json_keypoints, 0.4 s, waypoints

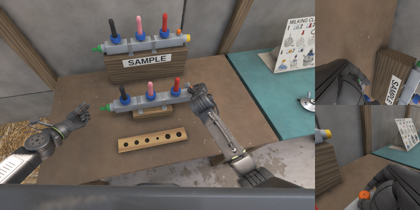R 570 -152 143, 56 40 -73, 61 -79 3, 6, tips 13 28 103, 13 55 105, 6 38 52, -8 36 47, -18 35 43. L 441 299 190, 76 -58 28, -41 -9 91, 20, tips 12 -17 104, 12 -62 105, 6 -37 62, -8 -34 55, -18 -33 50. Base. Head 1 58. Camera 122 2 710, 53 1 -85, 1 -100 0
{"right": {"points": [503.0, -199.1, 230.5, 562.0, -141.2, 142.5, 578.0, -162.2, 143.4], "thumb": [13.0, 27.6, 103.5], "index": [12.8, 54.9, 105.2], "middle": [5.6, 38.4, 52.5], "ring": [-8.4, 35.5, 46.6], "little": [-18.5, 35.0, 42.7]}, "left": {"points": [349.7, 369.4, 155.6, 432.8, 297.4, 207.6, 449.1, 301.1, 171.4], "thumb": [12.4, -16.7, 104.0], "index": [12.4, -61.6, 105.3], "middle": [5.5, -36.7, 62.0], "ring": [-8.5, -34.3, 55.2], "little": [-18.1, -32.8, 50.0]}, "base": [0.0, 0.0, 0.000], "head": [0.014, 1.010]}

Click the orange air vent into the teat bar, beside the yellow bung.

{"right": {"points": [501.6, -198.9, 216.8, 562.3, -143.6, 128.7, 574.4, -159.5, 129.3], "thumb": [17.3, 61.9, 84.4], "index": [21.8, 13.6, 78.7], "middle": [5.6, 37.9, 52.9], "ring": [-8.4, 36.5, 46.6], "little": [-18.2, 35.0, 42.7]}, "left": {"points": [348.5, 369.8, 156.1, 431.5, 297.7, 208.0, 447.8, 301.5, 171.8], "thumb": [12.2, -16.6, 104.0], "index": [12.3, -61.3, 105.3], "middle": [5.5, -36.8, 62.2], "ring": [-8.5, -34.4, 54.8], "little": [-18.1, -32.9, 49.2]}, "base": [-0.1, 0.2, 0.001]}
